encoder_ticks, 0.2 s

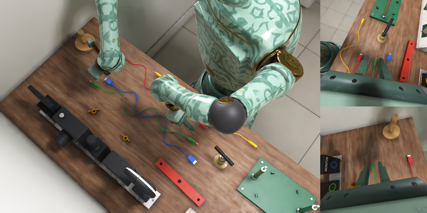R joints 129 16 -135 96 -118 94 -69, 563 -217 133, 24 -52 -82, -92 -39 -2, 26. L joints 132 15 -130 116 -93 102 -17, 365 184 127, -25 52 -82, 90 43 -1, 29. Torso joints 254. Base. Camera 644 490 1268, -17 -35 -92, -85 52 -4
3518,2230,517,3143,702,3119,1260,26,3546,2220,564,3368,992,3212,1853,29,254,0,0,2048

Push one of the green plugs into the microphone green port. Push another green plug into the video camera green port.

3415,2222,551,3063,637,3130,1245,26,3480,2203,526,3316,953,3174,1859,29,256,0,0,2048
